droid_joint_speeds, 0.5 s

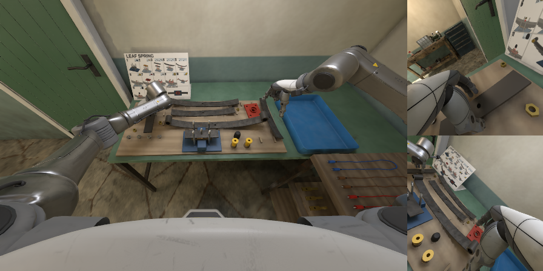R joints 37 74 -27 111 -109 67 -159, 573 -300 274, 0 0 -100, 94 34 0, 68, tips 9 -7 134, 16 107 136, 7 47 80, -10 43 72. L joints 52 31 -59 62 32 -97 133, 743 346 48, 11 -1 -99, 5 -100 1, 59, tips 13 -13 134, 25 -89 136, 7 -89 135, -11 -44 72. Torso joints 799. Base. Head 0 55. Camera 128 -1 687, 57 0 -82, 0 -100 0

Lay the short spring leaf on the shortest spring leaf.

[0.00, 0.00, 0.00, 0.00, 0.00, 0.00, 0.00, 0.35, 0.000, 0.000, 0.000, 0.000, 0.000, 0.000, 0.000, 0.000, 0.000, 0.000, 0.000, 0.000, -0.01, -0.03, -0.02, -0.07, -0.03, 0.06, 0.01, 0.43, 0.000, 0.000, 0.000, 0.000, 0.000, 0.000, 0.000, 0.000, 0.000, 0.000, 0.000, 0.000, 0.000, 0.000, 0.000, 0.000, 0.00, 0.00]
